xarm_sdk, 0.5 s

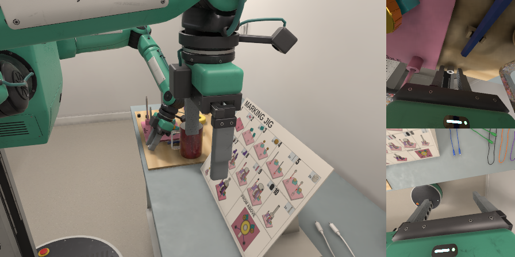R 424 -549 384, 0 0 -100, 0 -100 0, 110. L 428 96 26, -49 -8 -87, 17 -99 0, 32. Base. Camera 313 -871 579, 26 86 -44, 96 -27 2
right.set_servo_cartesian([424.4, -549.1, 384.2, -179.9, 0.1, 0.0])
right.set_gripper_position(850)
left.set_servo_cartesian([427.9, 96.2, 25.9, 179.9, 30.0, 9.5])
left.set_gripper_position(247)
base.move(0.0, 0.0, 0.0)

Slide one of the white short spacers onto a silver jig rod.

right.set_servo_cartesian([424.5, -549.2, 384.0, -179.9, 0.0, 0.0])
left.set_servo_cartesian([427.9, 96.3, 26.2, 179.9, 30.0, 9.5])
left.set_gripper_position(69)
base.move(0.0, 0.1, 0.0)
